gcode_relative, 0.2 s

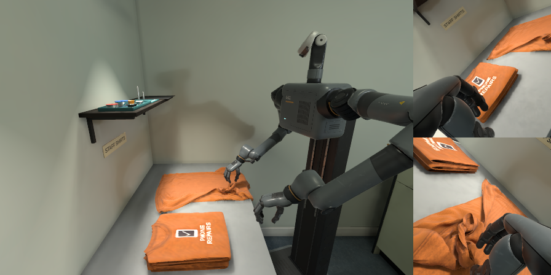R 338 -275 66, 1 1 -100, 100 1 1, 28, tips 17 25 123, 26 69 125, 6 69 125, -15 69 121. L 420 252 203, 7 -6 -100, -80 59 -9, 28, tips 17 -24 124, 26 -69 125, 6 -69 125, -15 -69 121. Base. Camera 808 785 722, -26 -92 -29, -96 27 -2

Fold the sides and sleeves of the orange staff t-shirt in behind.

T1 G91 G1 X0.0 Y-0.5 Z-11.0 A0.2 B0.1 C-4.8 S28.1
T2 G91 G1 X0.0 Y0.0 Z0.0 A0.0 B0.0 C0.0 S28.2
